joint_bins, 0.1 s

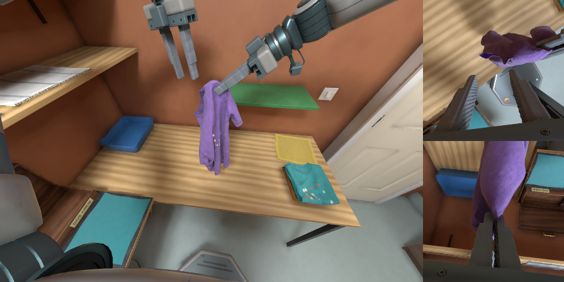R joints 147 16 -146 106 25 35 92, 558 58 572, 4 74 -67, -100 5 0, 4. L joints 129 35 -103 92 128 -91 32, 573 163 606, 0 -18 -98, -41 -90 17, 50. Torso joints 851. Base. Head 9 46. Camera 136 20 777, 69 10 -72, 15 -99 0

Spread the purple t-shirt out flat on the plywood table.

128 129 128 128 128 128 128 11 128 127 128 128 128 128 128 99 128 128 113 128 128 128
